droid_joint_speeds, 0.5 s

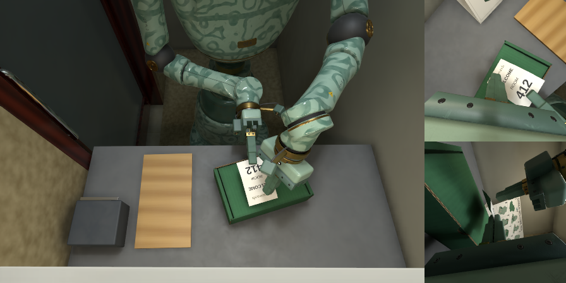R joints 10 8 -49 97 -53 -76 14, 491 -96 969, 97 -24 -6, 6 -1 100, 0. L joints 62 -7 -55 58 67 -90 3, 576 -86 988, 29 -30 -91, -93 -31 -20, 0. Torso joints 415. Base. Camera 708 -246 1597, -43 9 -90, 26 96 -2

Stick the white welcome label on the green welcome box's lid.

[0.00, 0.00, -0.01, -0.05, -0.03, 0.02, 0.05, 1.00, -0.02, -0.02, -0.01, -0.07, -0.05, 0.09, -0.05, 1.00, 0.000, 0.000, 0.000, 0.000]
